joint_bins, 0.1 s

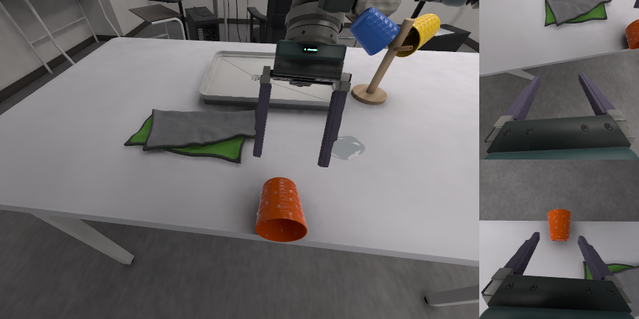R joints 34 45 -38 74 -90 104 -114, 263 -219 92, -41 49 -77, 77 64 0, 80. L joints 19 43 -31 122 -128 75 -4, 347 115 137, 35 -43 -83, -77 -64 0, 80. Torso joints 567. Camera 161 -48 298, 51 -40 -76, -62 -79 0

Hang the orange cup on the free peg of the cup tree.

131 128 124 127 130 128 127 253 129 128 128 129 128 129 128 255 127
